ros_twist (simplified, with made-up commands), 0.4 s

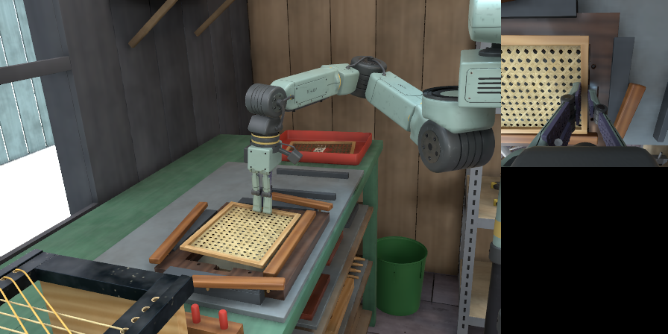R 628 65 65, 8 2 -100, -1 -100 -2, 11. Base. Camera 234 996 505, 39 -86 -32, -92 -39 -8

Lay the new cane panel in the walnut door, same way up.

twist: {linear: {x: 0.000, y: -0.007, z: -0.019}, angular: {x: 0.02, y: 0.02, z: 0.02}}
gripper: {position: 0.000}
cmd_vel: {linear: {x: 0.000, y: 0.000}, angular: {z: 0.000}}
